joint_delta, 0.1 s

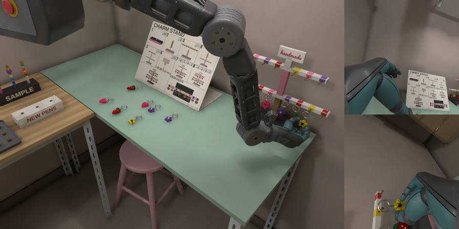R joints 36 71 -122 60 -30 -58 -64, 314 -811 108, 95 -31 1, -27 -83 -48, 15, tips 15 27 124, 15 68 125, 7 45 63, -11 43 56. L joints -52 4 40 140 109 -69 -29, 242 254 328, 15 -84 -52, -92 7 -38, 96, tips 15 12 123, 21 -106 124, 4 -106 125, -13 -107 122. Torso joints 515. Base. Camera -551 -703 724, 72 33 -61, 41 -91 0

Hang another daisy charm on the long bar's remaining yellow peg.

R502489504482512508488485t501513497i502486497m500500500r500500500 B500500500
